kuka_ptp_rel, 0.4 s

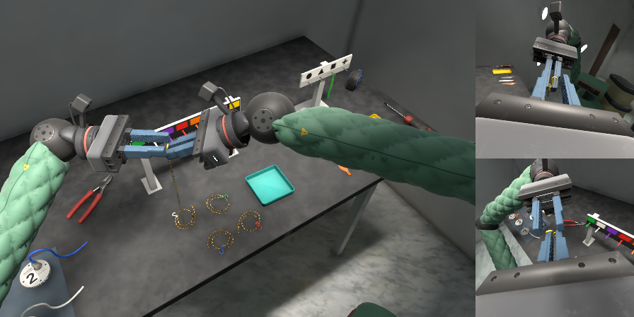R joints 159 3 -97 93 13 32 -40, 307 443 348, -20 86 -47, 97 22 0, 7. L joints 55 134 -24 114 36 75 -68, 299 457 369, 22 -97 4, -98 -22 2, 26. Torso joints 176. Camera -78 190 845, 62 19 -76, 29 -96 0

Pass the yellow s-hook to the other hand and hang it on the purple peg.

R: PTP_REL {A1 -0.04, A2 -0.08, A3 -0.01, A4 -0.11, A5 -0.03, A6 0.04, A7 0.00}
R: GRIP(4.7)
L: PTP_REL {A1 1.13, A2 -1.36, A3 0.10, A4 -0.29, A5 -1.42, A6 -0.51, A7 1.51}
